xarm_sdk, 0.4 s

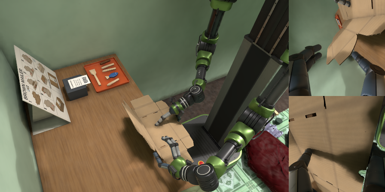R 436 -22 -19, 45 1 -89, -89 1 -45, 126, tips 0 -73 145, 12 71 146, -12 71 147. L 599 159 141, 11 -99 -9, 51 13 -85, 78, tips 0 48 146, 12 -47 147, -12 -47 147. Base. Camera 915 513 1019, -34 -56 -76, -88 46 5
right.set_servo_cartesian([435.9, -21.6, -18.8, -153.2, 0.5, -90.3])
right.set_gripper_position(850)
right.move_thumb(0.0, -73.0, 145.3)
right.move_index(11.5, 71.2, 146.2)
right.move_middle(-11.5, 71.2, 146.9)
left.set_servo_cartesian([599.3, 158.7, 140.8, -95.8, 31.4, -176.9])
left.set_gripper_position(524)
left.move_thumb(0.0, 48.0, 145.5)
left.move_index(11.5, -46.8, 147.0)
left.move_middle(-11.5, -46.8, 147.0)
base.move(0.0, 0.0, 0.0)

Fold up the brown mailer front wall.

right.set_servo_cartesian([433.2, -23.0, -32.6, -157.0, 0.0, -90.2])
right.set_gripper_position(757)
right.move_thumb(0.0, -49.8, 151.0)
right.move_index(11.5, 71.6, 146.5)
right.move_middle(-11.5, 71.8, 147.4)
left.set_servo_cartesian([609.5, 188.4, 137.0, -96.1, 28.7, -176.3])
left.set_gripper_position(532)
left.move_thumb(0.0, 48.6, 145.5)
left.move_index(11.5, -47.2, 147.0)
left.move_middle(-11.5, -47.2, 147.0)
